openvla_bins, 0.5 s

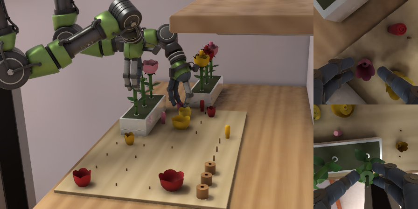R -67 -63 1387, 1 94 33, -26 32 -91, 19, tips 0 -18 145, 12 18 146, -12 18 146. L 85 -6 1575, 4 94 33, 54 25 -81, 36, tips 0 27 145, 12 -26 146, -12 -26 147. Base. Camera 546, -4 -95 -32

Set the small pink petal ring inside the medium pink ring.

128 128 128 128 128 128 39 128 125 129 128 130 128 128 131 129 128 128 128 128 128 128 51 128 124 128 128 132 128 128 133 128 128 128 128
